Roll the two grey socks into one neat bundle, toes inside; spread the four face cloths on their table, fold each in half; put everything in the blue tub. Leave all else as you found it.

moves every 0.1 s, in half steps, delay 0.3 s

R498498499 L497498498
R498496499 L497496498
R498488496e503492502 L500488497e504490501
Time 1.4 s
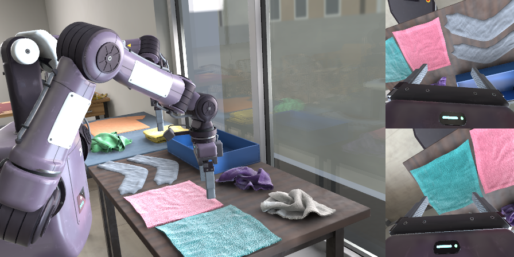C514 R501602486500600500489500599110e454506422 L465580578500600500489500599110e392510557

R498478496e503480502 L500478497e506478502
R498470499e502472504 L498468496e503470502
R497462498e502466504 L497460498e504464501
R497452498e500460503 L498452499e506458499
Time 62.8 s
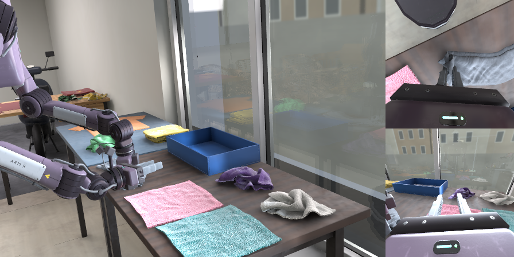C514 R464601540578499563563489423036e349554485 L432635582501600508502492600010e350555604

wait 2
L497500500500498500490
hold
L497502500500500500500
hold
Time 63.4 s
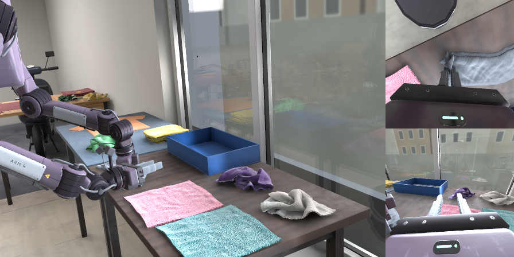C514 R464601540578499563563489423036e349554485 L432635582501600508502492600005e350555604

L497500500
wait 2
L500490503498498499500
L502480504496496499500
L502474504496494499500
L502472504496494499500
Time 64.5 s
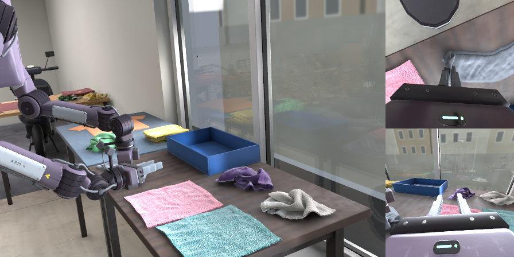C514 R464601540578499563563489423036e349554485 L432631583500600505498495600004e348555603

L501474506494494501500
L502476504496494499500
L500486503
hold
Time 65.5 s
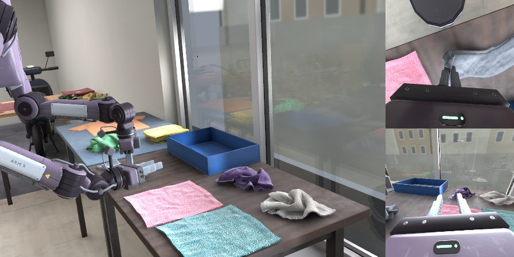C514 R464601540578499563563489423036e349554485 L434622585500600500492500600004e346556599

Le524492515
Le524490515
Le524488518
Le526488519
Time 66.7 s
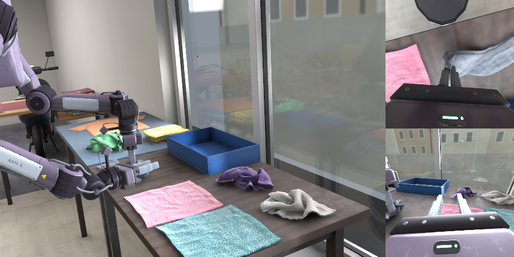C514 R460602543578499563562489423036e347553489 L436619587500600499483501599004e355552604

R485500521 L513480507500486500500e517490500
R485500521502500501500 L513482507501486498500e520488502
R487500518 L510486507500490500500e519490504
R493498510 L504492505e515490506
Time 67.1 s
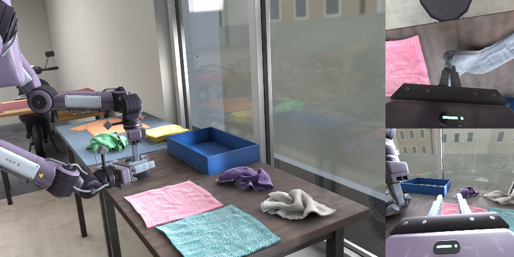C514 R457602546578499563562489423036e345553490 L439615588500600499475501597004e358551602

L502494501500498500500e515490511
R496500505 L500494500500496500500e515492511
R489500515502500501500 L504488505500492500500
R485498524e494498505 L510482507500488500500
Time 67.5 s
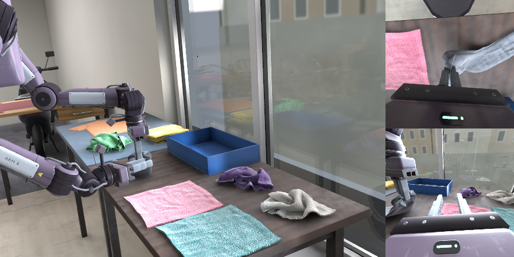C514 R455602549578499563562490423036e343552492 L442612589500600500468501595004e361549603

R484500525502500501500e496498502 L511482508500486500500
R484500528503500502500e498498496 L511482508500486500500e519488501
R483500530e498498496 L513480507500488500500e522486504
R486498522 L511482505500490500500e519486504
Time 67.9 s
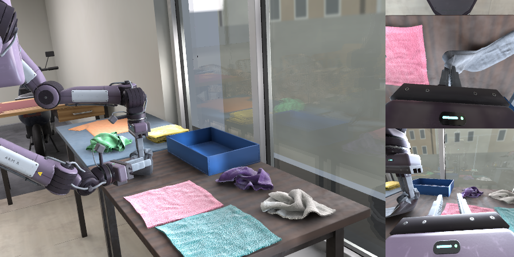C514 R453602553578499563563491423036e343552493 L444609590500600500462501592004e364548603

R493498510 L505490504e515488511
R496498505 Le515488516
R494498508502500501500 L499496502500496500500
R488498521e502500497 L506486505500490500500
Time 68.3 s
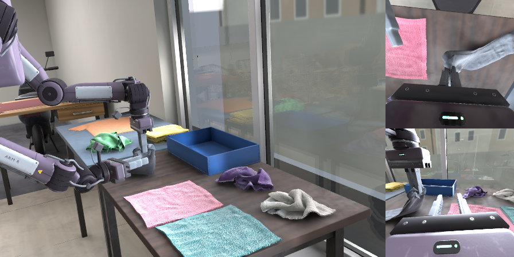C514 R451602558578500563563493422036e342551493 L446606592500600500455500589004e367545603

R483500530502500501500e504500491 L510482507500488500500
R481502533502500501500e501502498 L511480508500488500500
R480500535502500501503e501502506 L511480508500486500500e518488503
R480498535503500502500e502502504 L513480507501486498500e518484506
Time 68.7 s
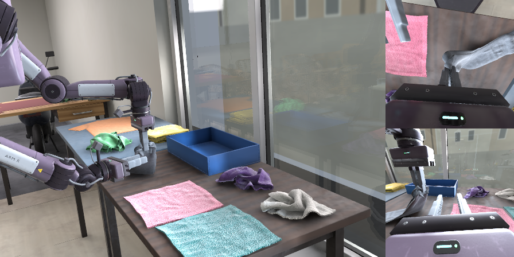C514 R450602561578499563563494422036e342551493 L448605592500600500451500587004e370543604

R480500538e504502501 L513480507500486500500e518484506
R479500539502500501500e507504500 L511480508500486500500e518482506
R479498539502500501500e509504501 L508484506500490500500
R479498539502500501500e509504504
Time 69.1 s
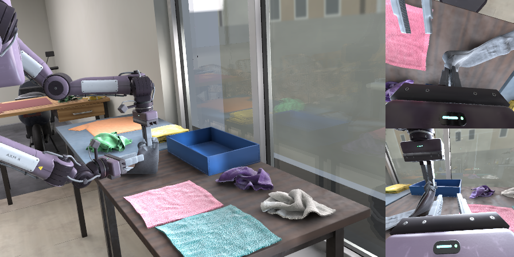C514 R445603569578499563563497422036e342551493 L451601594500600500442500581004e373541604

R478500541503500502500e510506507
R477500542e510506510
R482500531502500501500e509504509
R491498516e506502505
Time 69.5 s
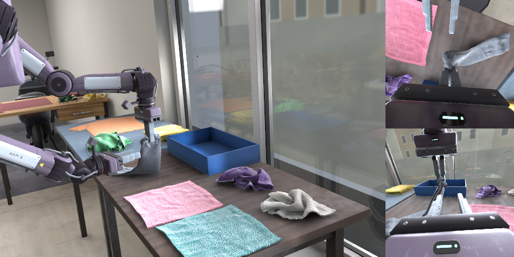C514 R441603578578499563563498422039e343552493 L453598595500600500437500578004e376538604

R498498503
hold
hold
hold
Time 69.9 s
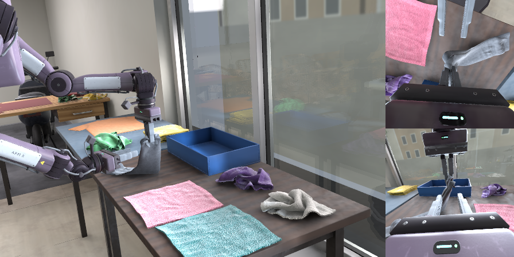C514 R438603584578499563563500422039e344553494 L453598595500600500437500578004e376538604

hold
R497500498
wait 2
R498498499
hold
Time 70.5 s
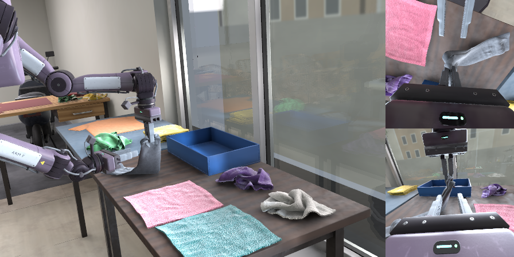C514 R438603584578499563563500422039e344553494 L453598595500600500437500578004e376538604

R500498500500500500503
R502496504
R504494508500500500505
R506494512
R508494513
R511496513
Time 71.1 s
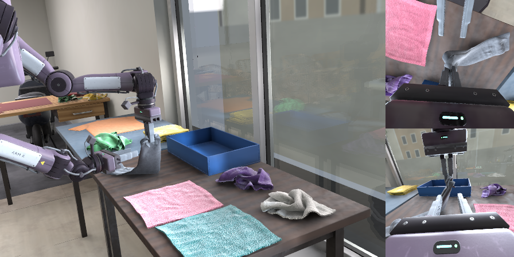C514 R439603583578500563563500422039e344553494 L453598595500600500437500578004e376538604

R512498514e520510507
R515498516
R517498515
R518496516
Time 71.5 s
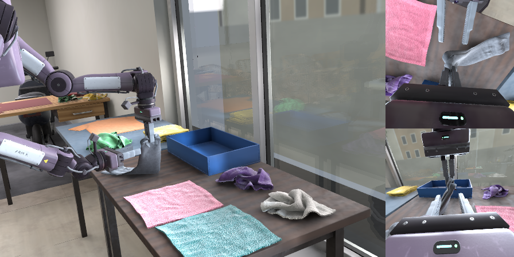C514 R441602586578500563563500422044e346553496 L453598595500600500437500578004e376538604

R520498517e526510512
R523500519e531510512
R525500520e529508518
R526498522e531508518
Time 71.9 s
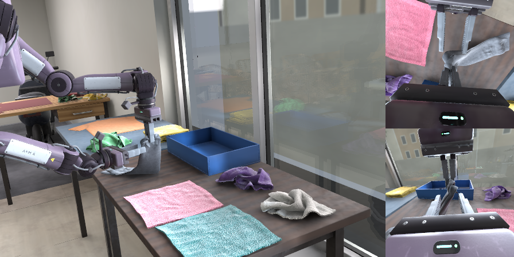C514 R445602590578500563563500422044e350555498 L453598595500600500437500578004e376538604

R529496521
R529498521
R528498523e536506519
R517498515
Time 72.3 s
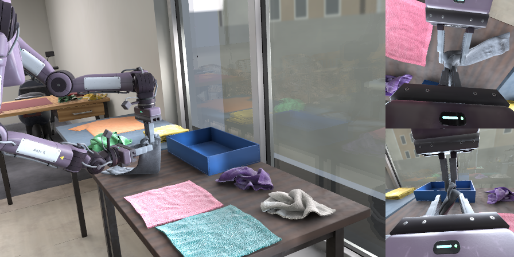C514 R451602595578500563563500422044e356557501 L453598595500600500437500578004e376538604

hold
hold
R497498498
R498498499500500500460
